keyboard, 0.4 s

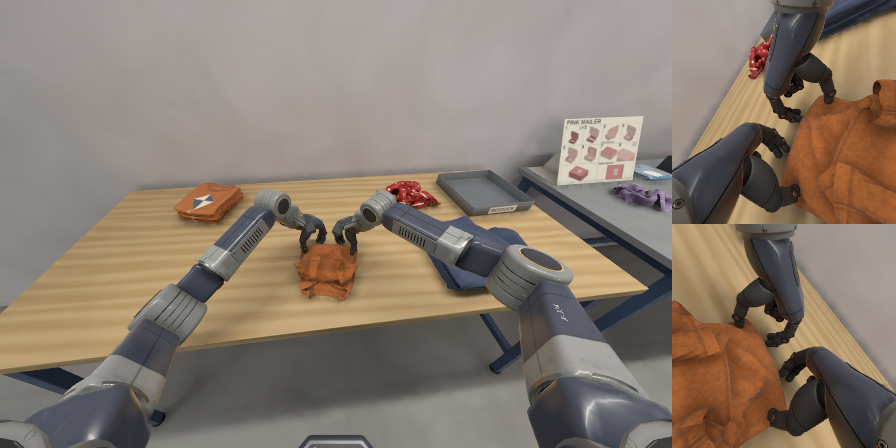R 34 532 513, 3 100 -4, -55 5 83, 47, tips 15 16 124, 23 77 125, 6 78 125, -10 40 66, -21 39 59. L -77 532 520, -4 100 -4, -65 -6 -75, 47, tips 15 -16 124, 24 -78 125, 6 -78 125, -10 -40 66, -22 -39 60. Base. Head 0 40. Camera 1386, 0 65 76, 100 0 0

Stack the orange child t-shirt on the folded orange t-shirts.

R> f4 L> f4 s1
